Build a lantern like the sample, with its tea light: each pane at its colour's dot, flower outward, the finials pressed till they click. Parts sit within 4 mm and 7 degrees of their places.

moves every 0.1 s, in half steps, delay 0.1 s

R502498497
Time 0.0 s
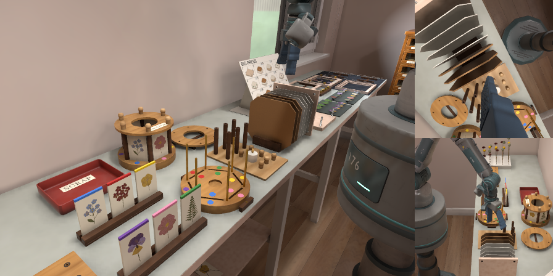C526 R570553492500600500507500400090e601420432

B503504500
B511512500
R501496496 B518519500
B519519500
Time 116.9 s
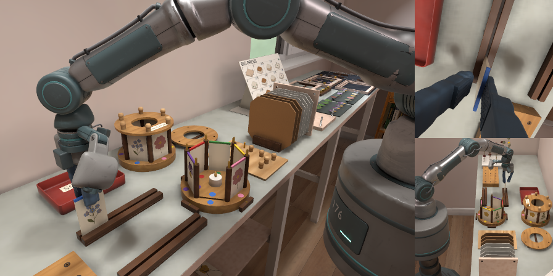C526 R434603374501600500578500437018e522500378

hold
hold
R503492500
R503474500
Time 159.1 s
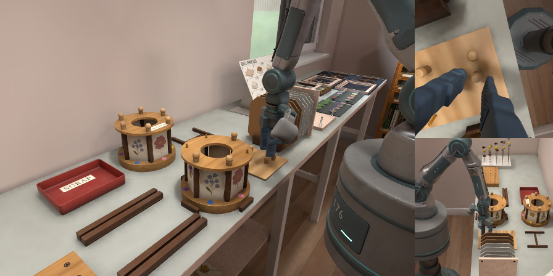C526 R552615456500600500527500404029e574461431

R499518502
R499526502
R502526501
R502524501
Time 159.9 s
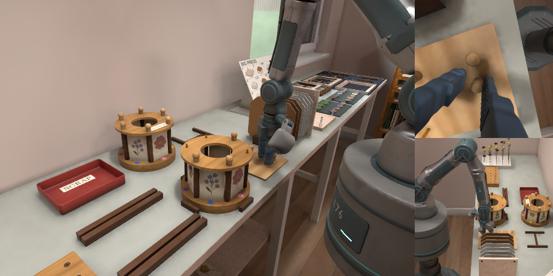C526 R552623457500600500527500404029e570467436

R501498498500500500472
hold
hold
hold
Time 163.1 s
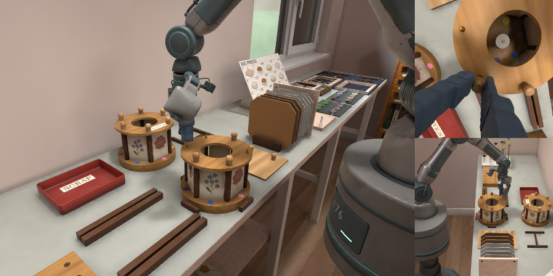C526 R485585421500600500526500404017e555459399

R504524498
R503520500
R501514498
R501512498
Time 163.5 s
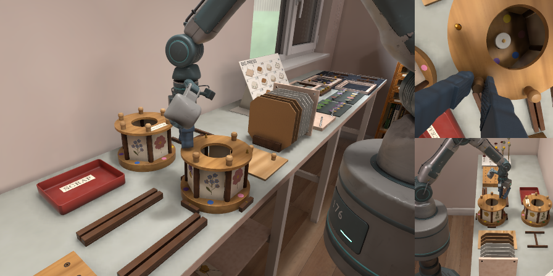C526 R485590421500600498526498404017e553461401

R501516498
R501518498
hold
hold
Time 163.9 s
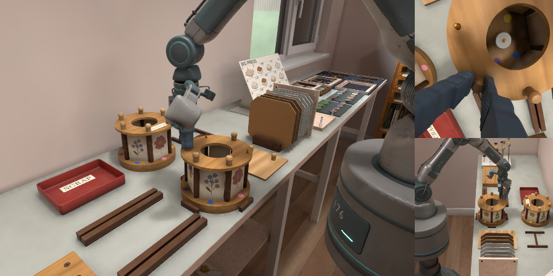C526 R485590421500600498526499404018e552462401

hold
R503508500
R503504500500500500512
R503502500
hold
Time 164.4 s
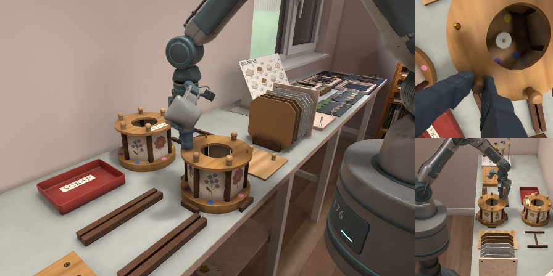C526 R485590421500600499526499404017e553461401

hold
R502494501
R503472500
R504448498500500500500
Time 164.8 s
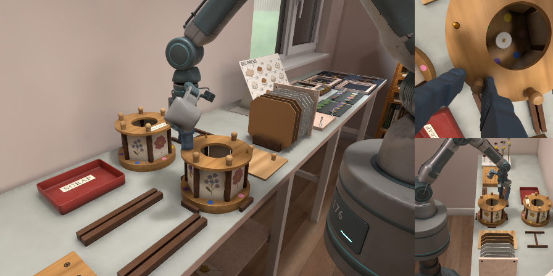C526 R485591420500600498526498404029e552462401

R517440504500502500500
R532450513500506500500
R560466530500514500500
R582482543500518500500
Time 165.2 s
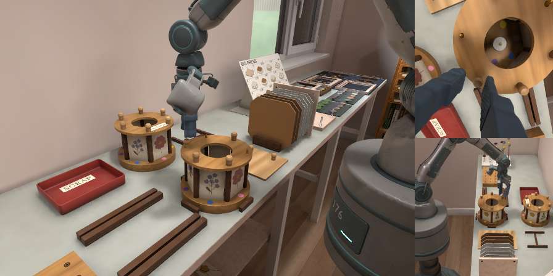C526 R488581422500600498524498403029e559456400

R594494551501520498500
R594504551501520498500
R593512548501520498500
R593516548503520500500
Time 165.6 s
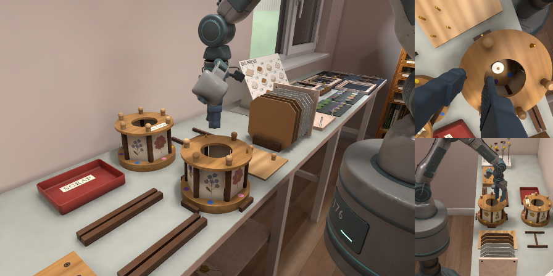C526 R506579433500600498510498401029e570450403

R590520549503520500500
R590524549501520498500
R590530549501520498500
R589534548501520498500
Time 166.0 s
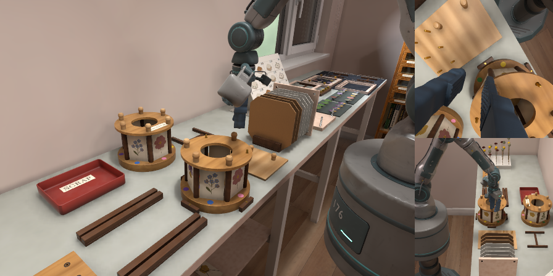C526 R528585445499600499493499400029e579448410

R585540545501520498500
R584546544503518500500
R581556542503518500500
R574564537501516498500
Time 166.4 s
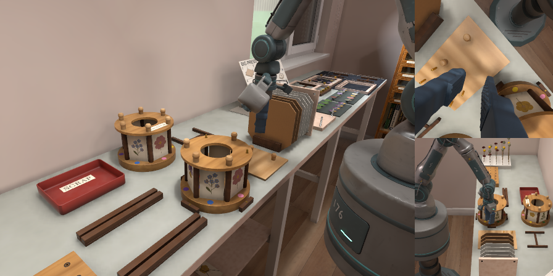C526 R544593455499600499481499402030e582450416

R560572532501514498500
R546576525501510498500
R528564512
R512544504503502500500
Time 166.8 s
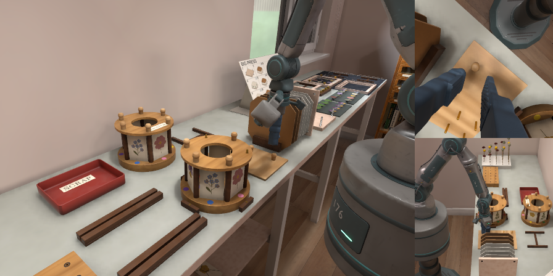C526 R557608462500600499471499404029e581457430

R504520501
hold
hold
hold
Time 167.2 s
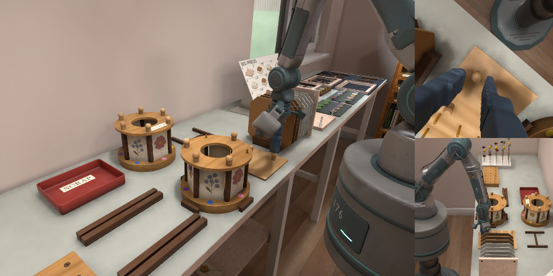C526 R558615463500600500470500405029e578461435

R501510498
R503524500
R502530501
R502526501
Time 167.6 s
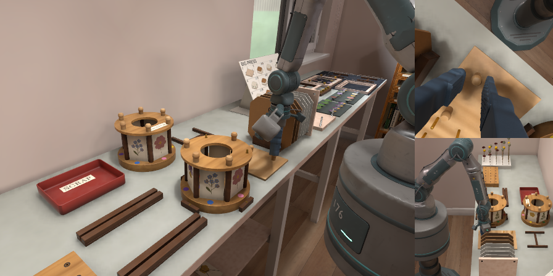C526 R558619463500600500470500405029e576464438

R503520500
R504516501
hold
hold
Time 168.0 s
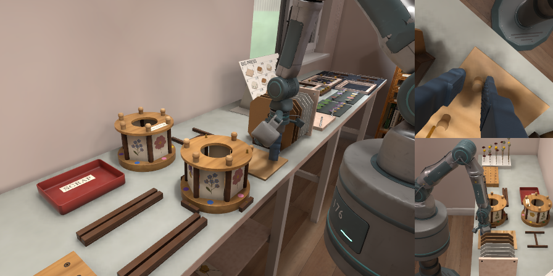C526 R558623464500600500470500405029e575467440

hold
R501498498500500500471
hold
hold
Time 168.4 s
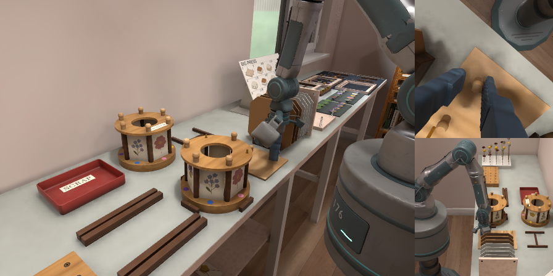C526 R558623464500600500470500405024e575467441

hold
hold
hold
R502486497
R499464494
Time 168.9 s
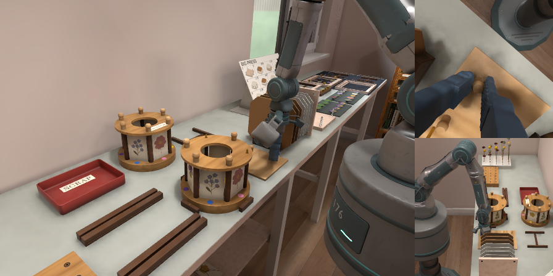C526 R558623464500600500470500405017e575467441

R491442481
R476426461
R464420443
R458422434
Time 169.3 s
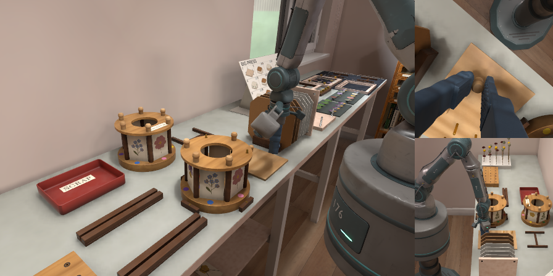C526 R556612460500600500470500405017e578459431

R454430429
R452436425
R451438424
R450442421
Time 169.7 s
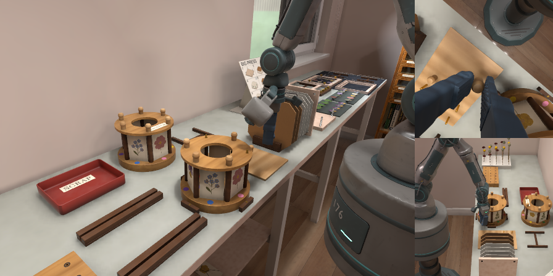C526 R546597445500600501470501405017e580449413

R449446420
R445450418
R445460418
R449472420
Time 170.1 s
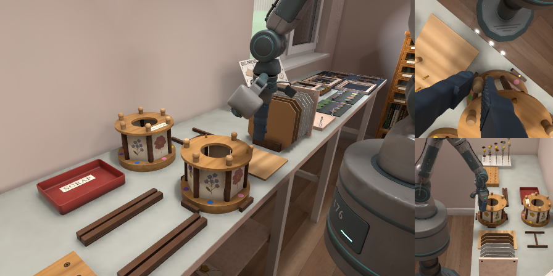C526 R533584426500600501470501405017e584443397

R459490437
R474508460
R488516482
R497508493
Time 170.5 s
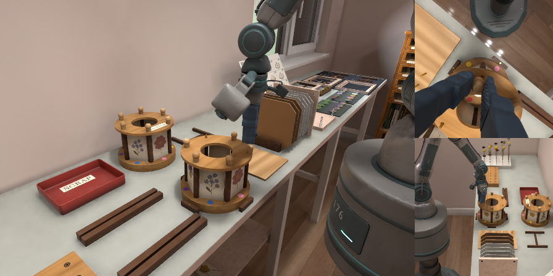C526 R526584414500600500470500405017e580444394

hold
hold
hold
R500502500499500502500
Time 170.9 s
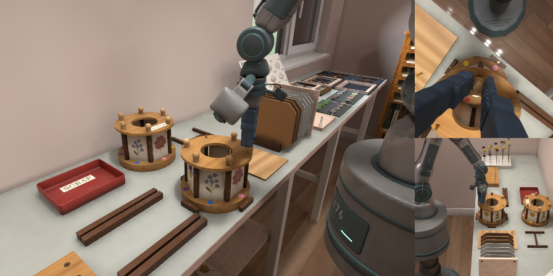C526 R525584414500600500470500405017e580444394

R502508501496500502500
R503514500496500502500
R504518498
R502520497
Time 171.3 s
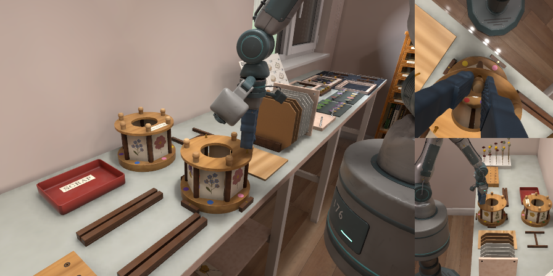C526 R525587414499600498470497405017e578445395

R501516498
R503512500
R503510500
R503516500
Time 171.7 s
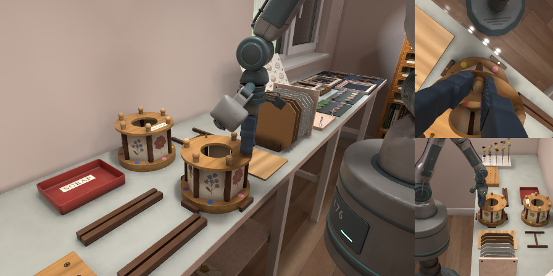C526 R525589414498600498470498405017e576446396

R503518500
hold
R501514498
hold
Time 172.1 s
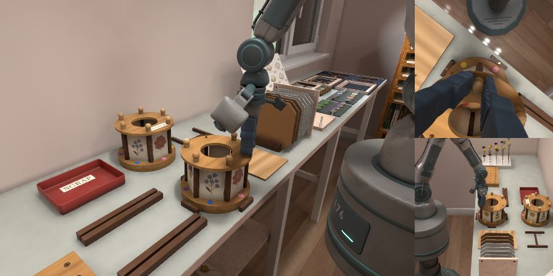C526 R525590414499600498470498405017e575447396

hold
R501506498
R501502498499500502511
hold
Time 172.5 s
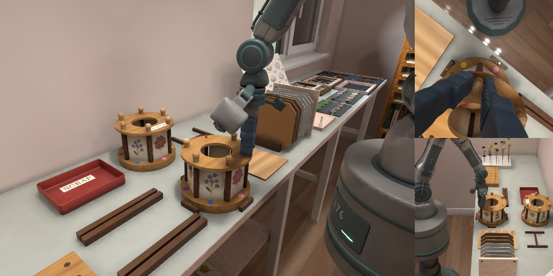C526 R525591414499600498470498405017e575447396

hold
hold
R504494498
R504472498
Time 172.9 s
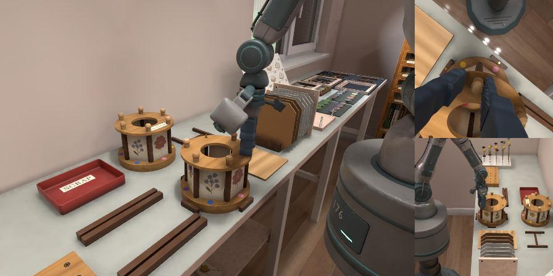C526 R525591414498600498470498405029e575447396

R501448498500500500500
R506444509
R509458529
R514482561501502498500
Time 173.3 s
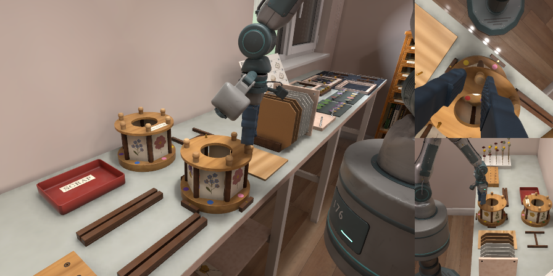C526 R526582415498600498470497405029e582444394

R521506588
R525524600501502498500
R526532602
R526538599503502500500
